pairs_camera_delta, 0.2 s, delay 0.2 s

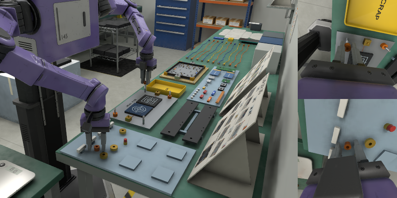R -185 167 954, -4 90 43, 100 1 8, 38. L -17 -91 1381, -4 90 43, 90 22 -38, 18. Base. Camera 597, 4 -90 -44

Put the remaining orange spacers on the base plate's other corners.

R: position x=+0 y=+1 z=+0 rotation rx=+0.3 ry=+0.2 rz=-0.4 grip=-28 | L: position x=+0 y=+0 z=+0 grip=-8 | base forward=+0 left=+0 turn_left=+0.0
